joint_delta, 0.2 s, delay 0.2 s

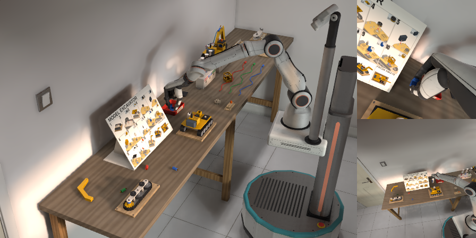R joints -23 25 89 -38 39 42, 737 249 114, 3 10 -99, 99 -16 2, 7, tips 21 45 177, 22 83 178, 9 64 89, -15 60 80, -31 59 72. Torso joints 426. Base. Camera -134 2365 1447, 31 -79 -53, -93 -37 0

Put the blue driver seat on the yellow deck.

R542439560768440126493t501512497i502489497m500500500r500500500l501500500
